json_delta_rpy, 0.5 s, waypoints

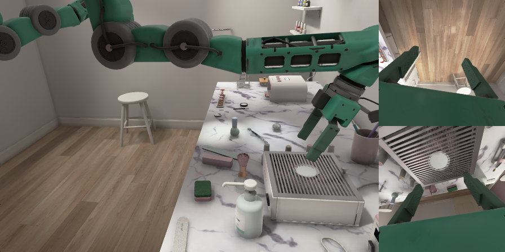R 89 -691 150, -9 41 -91, -98 -22 0, 96. L 535 127 309, 0 0 -100, 0 100 0, 104. Base. Camera -554 -678 475, 83 38 -41, 39 -92 -6

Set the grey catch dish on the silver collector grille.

{"right": {"position": {"x": 0.0, "y": -0.1, "z": 15.0}, "rotation": {"roll": 0.4, "pitch": 0.1, "yaw": 0.0}, "grip": 0.99}, "left": {"position": {"x": 0.0, "y": 0.1, "z": 0.0}}}
